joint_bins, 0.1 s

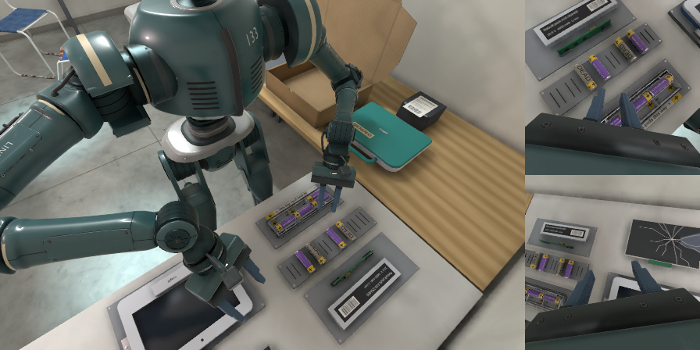R joints 86 62 -100 128 -127 57 53, 455 -180 180, 52 23 -82, 42 -91 1, 66. L joints 7 48 -37 131 -144 68 4, 364 143 67, 40 -37 -84, -75 -66 -6, 27. Torso joints 442. Base. Camera 564 -229 722, -48 35 -80, 58 82 1

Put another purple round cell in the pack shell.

128 128 128 128 128 128 128 154 129 117 128 125 113 138 146 62 128 128 128 128
